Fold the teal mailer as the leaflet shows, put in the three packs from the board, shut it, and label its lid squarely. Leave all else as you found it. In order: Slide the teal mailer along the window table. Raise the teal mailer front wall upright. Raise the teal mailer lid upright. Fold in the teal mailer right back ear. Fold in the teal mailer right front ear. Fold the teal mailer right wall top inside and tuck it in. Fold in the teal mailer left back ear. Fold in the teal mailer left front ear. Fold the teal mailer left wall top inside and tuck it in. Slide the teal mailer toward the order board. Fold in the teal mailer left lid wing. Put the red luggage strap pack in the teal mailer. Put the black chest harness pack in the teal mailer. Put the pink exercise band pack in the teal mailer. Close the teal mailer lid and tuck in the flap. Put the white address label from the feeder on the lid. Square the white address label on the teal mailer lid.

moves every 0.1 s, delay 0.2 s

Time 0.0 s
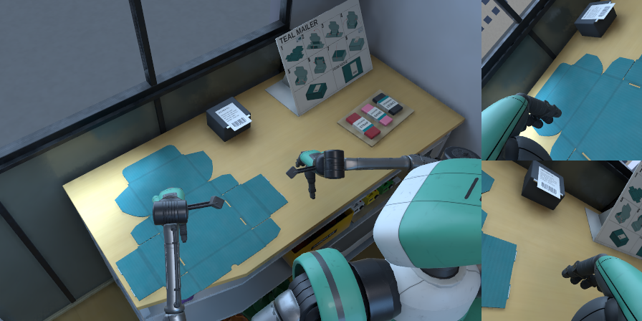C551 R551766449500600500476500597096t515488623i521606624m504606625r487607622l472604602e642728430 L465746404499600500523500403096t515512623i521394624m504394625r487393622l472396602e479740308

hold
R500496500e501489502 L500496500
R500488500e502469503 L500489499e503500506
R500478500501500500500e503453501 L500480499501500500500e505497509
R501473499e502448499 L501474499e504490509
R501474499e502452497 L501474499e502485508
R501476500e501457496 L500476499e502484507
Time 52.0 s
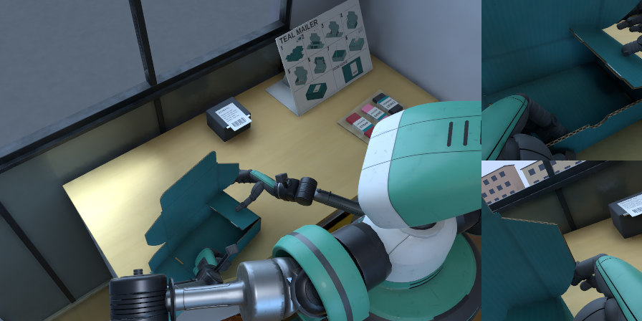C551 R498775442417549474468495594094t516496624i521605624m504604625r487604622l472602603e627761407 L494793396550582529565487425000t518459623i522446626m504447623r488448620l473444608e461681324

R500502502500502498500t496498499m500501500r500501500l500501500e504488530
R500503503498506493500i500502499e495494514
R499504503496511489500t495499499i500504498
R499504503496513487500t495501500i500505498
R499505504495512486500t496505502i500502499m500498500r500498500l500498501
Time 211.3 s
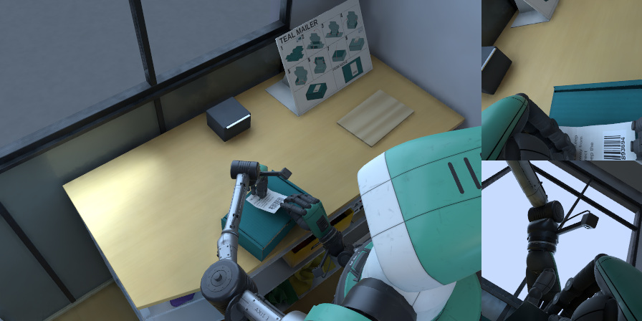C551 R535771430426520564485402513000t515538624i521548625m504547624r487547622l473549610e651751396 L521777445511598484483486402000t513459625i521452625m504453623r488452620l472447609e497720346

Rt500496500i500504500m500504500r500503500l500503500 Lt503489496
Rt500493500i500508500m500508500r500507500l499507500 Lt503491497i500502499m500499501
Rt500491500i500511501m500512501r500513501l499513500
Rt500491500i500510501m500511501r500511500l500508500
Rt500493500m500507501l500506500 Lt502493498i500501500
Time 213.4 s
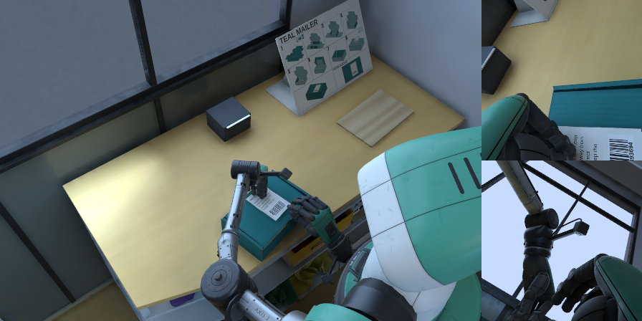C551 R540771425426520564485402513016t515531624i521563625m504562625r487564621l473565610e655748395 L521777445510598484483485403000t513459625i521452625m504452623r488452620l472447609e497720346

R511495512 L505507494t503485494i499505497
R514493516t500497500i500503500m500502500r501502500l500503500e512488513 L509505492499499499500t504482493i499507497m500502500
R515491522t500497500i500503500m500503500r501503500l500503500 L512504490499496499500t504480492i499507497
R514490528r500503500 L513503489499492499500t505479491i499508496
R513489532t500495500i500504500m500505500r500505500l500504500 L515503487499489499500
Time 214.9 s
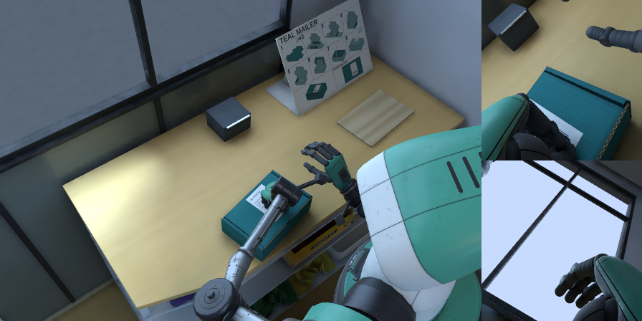C551 R552758463426521564484402513042t515519624i521575625m504575625r488576621l473578610e664734413 L537778432518598491533485407000t513459625i521453624m504451624r488451621l472447609e494726338

hold
R500500500 Lt501497499i501497501
Li501498500m500498501
Lt501496499i501498500
hold
L499503496499498500500
L496503492499494500500
L489503493500491499500m500499501
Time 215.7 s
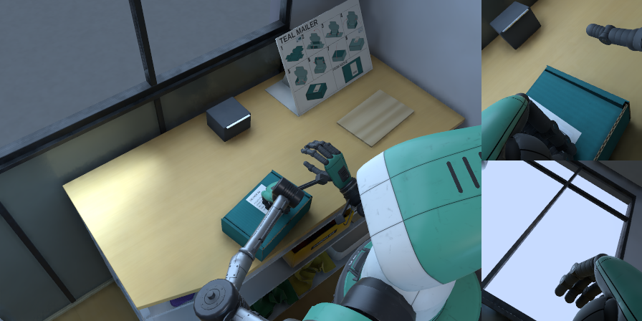C551 R552758463426521564484402513042t515519624i521575625m504575625r488576621l473578610e664734413 L537778432518598491534485407000t513460624i522452625m504451624r488450621l472447609e494726338

L482502496500490499500
L475501506500492500500
L472501517
L470501524e501491511
L470500525i500497501
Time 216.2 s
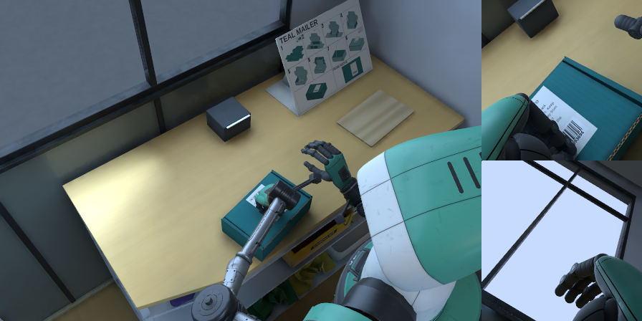C551 R552758463426520564484402513042t515519624i521575625m504575625r488576621l473578610e664734413 L532778430519598493544485412000t513460624i522452625m504452624r488451621l472447609e493727336

L473500526
L479501527
L492501526i501497500
L507501526e515487524
L520502515e510488517
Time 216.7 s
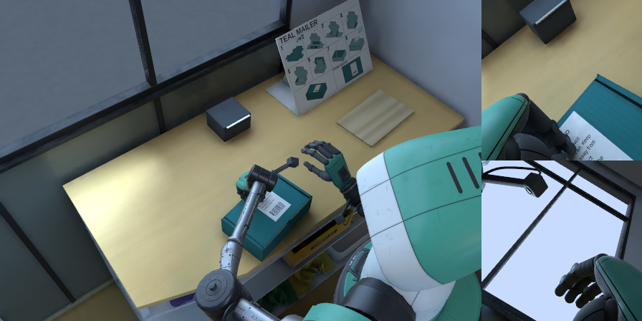C551 R552758463426521564484402513042t515519624i521575625m504575625r488576621l473578610e664734413 L518777444520598493546484413000t513460624i522452625m504452623r488451621l472447609e496723343

L526502500e503496505
L529503486
L529503477
L529503474e496514486
L529504473e497514487
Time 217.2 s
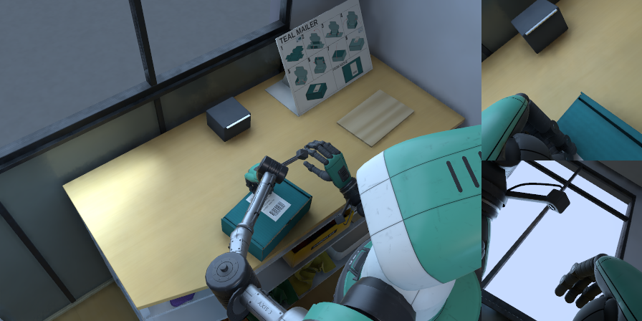C551 R552758464426521564484402513042t515519624i521575625m504575625r488576621l473578610e664734413 L525777449519598493546485412000t513460624i522452625m504451624r488450621l472447609e499719349

L526503477
L519503482
L512503489
Lt500497498
hold
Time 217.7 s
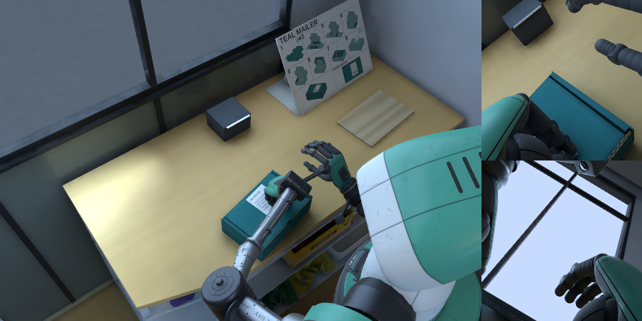C551 R552758463426521564484402513042t515519624i521575625m504575625r488576621l473578610e664734413 L539777437519598494546485412000t513460624i522452625m504451624r488450621l472447609e498724343

hold
L500500498t501496499i501496501m500500501
L500498497t501497499m500499501r500498501l500499500
L499494496t500503500i501492501m500494501r500496500l500495500
L498489495t500503500i501493501m500495501r500496500l500496500
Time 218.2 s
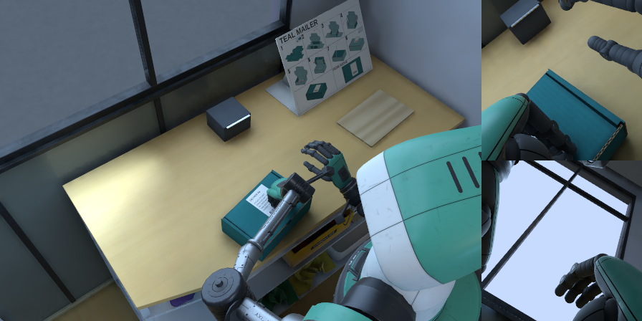C551 R552758463426521564484402513042t515519624i521575625m504575625r488576621l473578610e664734413 L541777435519598493546485412000t513460624i522452625m504451624r487450621l472447609e498725343

L498486494t500509500i501487501m500490500r500492500l500494500
L498485494t501503500i500491501m500497500r500497500l500498500
L497485492t501506500i500491499m500494500r500493500l500494500
L494485490t501502500i499496499m500497500r500497500
L487485483499498500500t501507500i499493499m500492500r500491500l500491500
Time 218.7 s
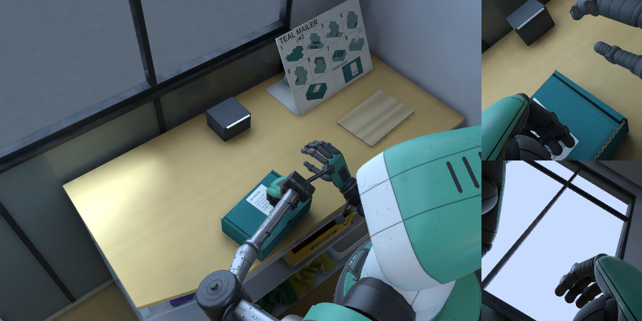C551 R552758463426521564484402513042t515519624i521575625m504575625r488576621l473578610e664734413 L540772432519598494546485413009t513466624i523441626m504442625r487443622l472441609e495724341

L480485477499497500500t501503501i499497500m500497500r500496500l500496500e481493479
L473485470500497500500t501507501i499493500m500493500r500492500l500492500e477492471
L469485467500497499500t501502501i499498500m500497500r500497500l500497500e476492464
L468484465500496499500t500507500i500493500m500492500r500492500l501492500
L468484465499496500500t500501500i500499500m500498500r500499500l501499500
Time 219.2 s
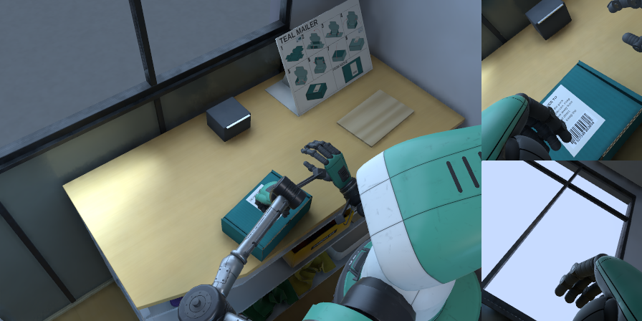C551 R552758463426521564484402513042t515519624i521575625m504575625r488576621l473578610e664734414 L531764421519598494550485414024t515473624i521434626m504434625r487433622l472431610e487721332

L468485465499496500500t500506500i500494500m500494500r500494500l500494500
L468485465499497500500t500502500i500499500m500499500r500499500l500499500
L469485466500497500500t500507500i500493500m500493500r500493500l500493500
L472486469500497500500t500506500i500494500m500494500r500494500l500494500e491487461
L478490476499497500500r500495500
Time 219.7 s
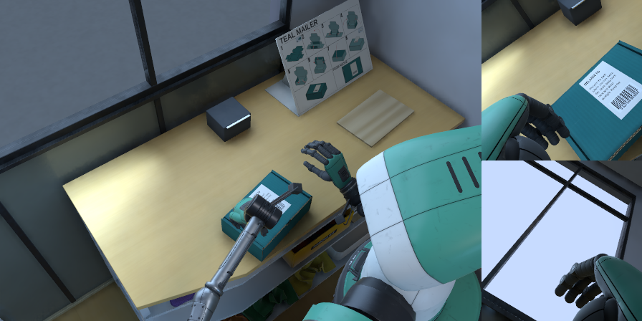C551 R552758463426521564484402513042t515519624i521575625m504575625r488576621l473578610e664734414 L514756403520598495555485418035t515478624i521428626m504428625r487427622l472425610e478717311

L486493485
L493497493
L498499498500500500500
L500499500
hold
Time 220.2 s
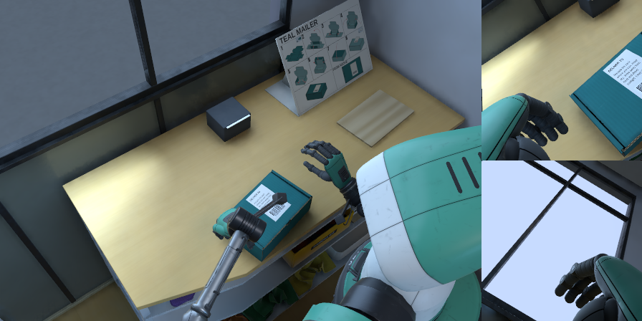C551 R552758463426521564484402513042t515519624i521575625m504575625r488576621l473578610e664734414 L505752394520598496558485420046t515484625i521422626m504422625r487422622l472420610e475713298

hold
hold
hold
hold
hold
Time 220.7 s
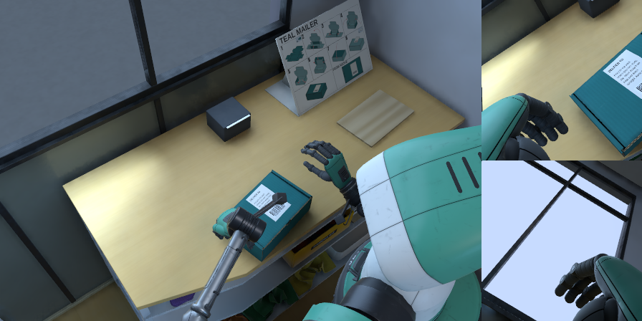C551 R552758463426521564484402513042t515519624i521575625m504575625r488576621l473578610e664734414 L505752394520598496558485420047t515484625i521422626m504422625r487422622l472420610e475712298

hold
hold
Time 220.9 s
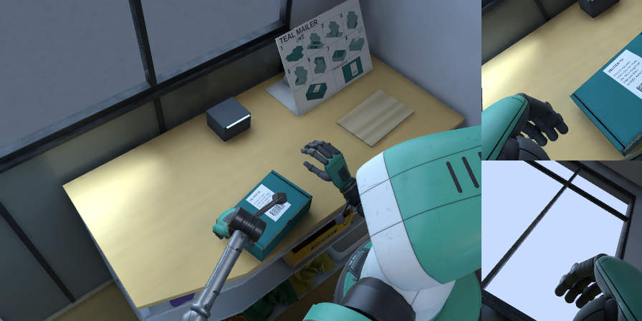C551 R552758463426521564484402513042t515519624i521575625m504575625r488576621l473578610e664734413 L505752394520598496558485420047t515484625i521422626m504422625r487422622l472420610e475712298

hold
hold
hold
L500500500
done
